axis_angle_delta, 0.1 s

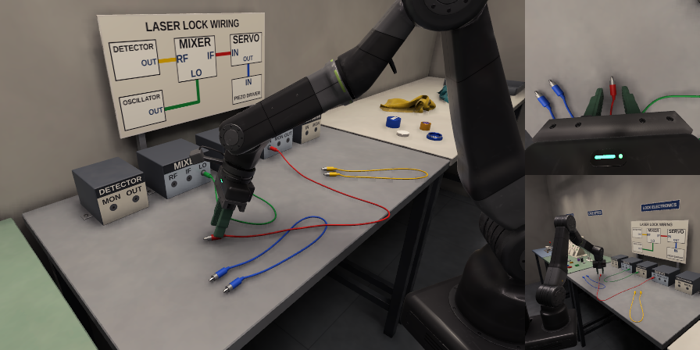R 394 460 35, 4 34 -94, 99 -12 0, 34. Base. Camera -213 598 462, 83 -33 -44, -37 -93 0

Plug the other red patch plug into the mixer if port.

position: 0.0 0.0 -1.5; gripper: 0.0
base: 0.0 0.0 0.0
